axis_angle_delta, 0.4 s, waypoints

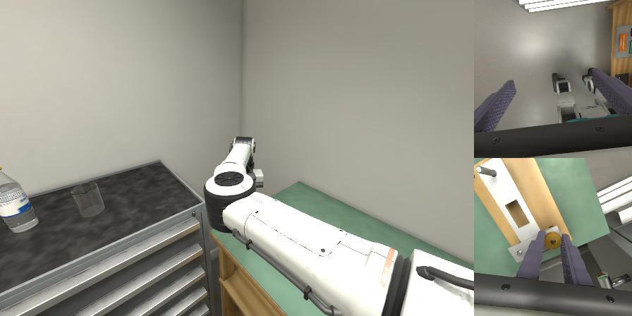R 568 -444 73, 0 0 -100, 58 82 0, 26. L 409 163 319, 0 0 -100, 0 -100 0, 128. Base. Head -40 25. Camera 141 -59 561, 70 -58 -42, -64 -77 0

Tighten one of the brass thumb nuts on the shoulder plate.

right rotation: 0.00 0.00 1.00 6.0; gripper: 4.1
base: 0.0 0.0 0.0
